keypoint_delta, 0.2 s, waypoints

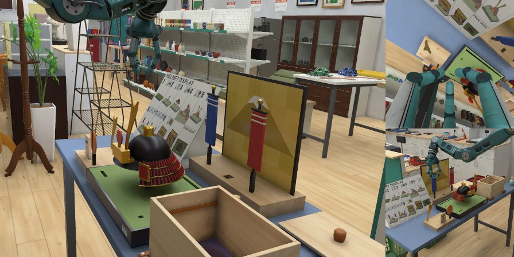R -153 129 1156, -4 100 -5, 56 -2 -82, 25, tips 0 -21 153, 18 11 153, -18 10 152. Base. Camera 1208, 1 26 97, 100 -5 0

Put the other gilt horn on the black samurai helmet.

R499500500501499500501499500i500500500m500500500 B520501556
